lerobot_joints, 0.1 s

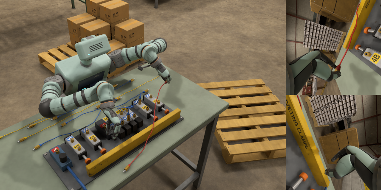R joints 119 60 -62 85 95 -118 69, 697 -227 140, 12 -46 -88, 99 10 8, 17, tips 12 19 104, 13 60 105, 6 37 62. L joints 134 67 -72 97 123 -135 92, 603 223 173, 0 46 -89, -100 0 0, 4, tips 14 -26 104, 13 -49 106, 5 -38 53. Torso joints 76. Base. Camera 1395 -678 1036, -57 52 -63, 66 75 2
{"right_j1.pos": 119.2, "right_j2.pos": 59.8, "right_j3.pos": -61.8, "right_j4.pos": 84.5, "right_j5.pos": 95.2, "right_j6.pos": -118.0, "right_j7.pos": 69.3, "right_grip.pos": 21, "right_thumb_x.pos": 12.3, "right_thumb_y.pos": 19.0, "right_thumb_z.pos": 104.4, "right_index_x.pos": 12.5, "right_index_y.pos": 60.0, "right_index_z.pos": 105.5, "right_middle_x.pos": 5.7, "right_middle_y.pos": 36.7, "right_middle_z.pos": 61.7, "left_j1.pos": 133.6, "left_j2.pos": 67.2, "left_j3.pos": -72.5, "left_j4.pos": 97.1, "left_j5.pos": 122.9, "left_j6.pos": -135.1, "left_j7.pos": 92.1, "left_grip.pos": 5, "left_thumb_x.pos": 13.9, "left_thumb_y.pos": -26.3, "left_thumb_z.pos": 104.4, "left_index_x.pos": 13.3, "left_index_y.pos": -48.8, "left_index_z.pos": 105.8, "left_middle_x.pos": 5.2, "left_middle_y.pos": -37.8, "left_middle_z.pos": 53.4, "t1.pos": 75.6, "forward.pos": 0.0, "left.pos": 0.0, "turn_left.pos": 0.0}

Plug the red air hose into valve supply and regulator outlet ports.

{"right_j1.pos": 114.4, "right_j2.pos": 54.4, "right_j3.pos": -59.6, "right_j4.pos": 75.3, "right_j5.pos": 80.2, "right_j6.pos": -103.2, "right_j7.pos": 56.1, "right_grip.pos": 25, "right_thumb_x.pos": 12.3, "right_thumb_y.pos": 16.3, "right_thumb_z.pos": 104.2, "right_index_x.pos": 12.1, "right_index_y.pos": 61.9, "right_index_z.pos": 105.3, "right_middle_x.pos": 5.7, "right_middle_y.pos": 36.7, "right_middle_z.pos": 62.8, "left_j1.pos": 133.6, "left_j2.pos": 67.2, "left_j3.pos": -72.5, "left_j4.pos": 97.2, "left_j5.pos": 123.0, "left_j6.pos": -135.1, "left_j7.pos": 92.1, "left_grip.pos": 0, "left_thumb_x.pos": 14.6, "left_thumb_y.pos": -34.1, "left_thumb_z.pos": 102.0, "left_index_x.pos": 14.2, "left_index_y.pos": -41.4, "left_index_z.pos": 103.7, "left_middle_x.pos": 5.2, "left_middle_y.pos": -37.8, "left_middle_z.pos": 53.5, "t1.pos": 75.6, "forward.pos": 0.0, "left.pos": -0.1, "turn_left.pos": 0.0}
